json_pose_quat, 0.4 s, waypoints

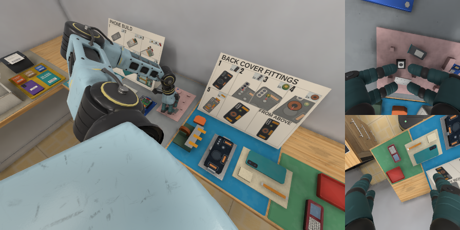R 545 -164 332, 0 0 -100, 0 100 0, 112, tips 19 -66 131, 19 66 131, -19 66 131, -19 -66 131. L 334 461 9, 6 -9 -99, 82 58 0, 15, tips 19 16 109, 19 -16 109, -19 -16 109, -19 16 109. Base. Head 58 55. Camera 92 63 624, 30 48 -82, 85 -53 0
{"right": {"position": [0.545, -0.164, 0.332], "rotation": [0.001, 0.000, -1.000, 0.001], "gripper": 0.112, "thumb": [0.019, -0.066, 0.131], "index": [0.019, 0.066, 0.131], "middle": [-0.019, 0.066, 0.131], "ring": [-0.019, -0.066, 0.131]}, "left": {"position": [0.334, 0.461, 0.009], "rotation": [0.047, 0.459, 0.887, -0.024], "gripper": 0.015, "thumb": [0.019, 0.016, 0.109], "index": [0.019, -0.016, 0.109], "middle": [-0.019, -0.016, 0.109], "ring": [-0.019, 0.016, 0.109]}, "base": [0.000, 0.000, 0.000], "head": [1.012, 0.961]}

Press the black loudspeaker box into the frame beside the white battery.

{"left": {"position": [0.330, 0.461, 0.023], "rotation": [0.052, 0.549, 0.833, -0.035], "gripper": 0.016, "thumb": [0.019, 0.017, 0.109], "index": [0.019, -0.017, 0.109], "ring": [-0.019, 0.017, 0.109]}}
